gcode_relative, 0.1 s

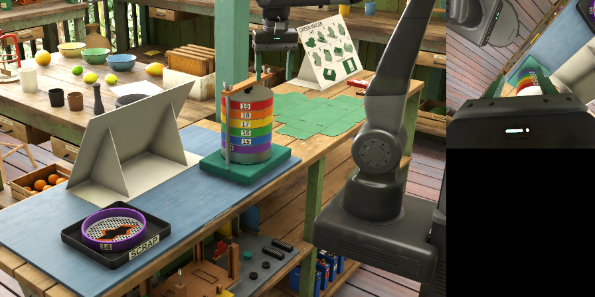R 368 -23 364, 0 0 -100, 78 63 0, 70. Camera -261 1218 796, 49 -77 -42, -84 -54 0

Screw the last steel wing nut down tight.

M2
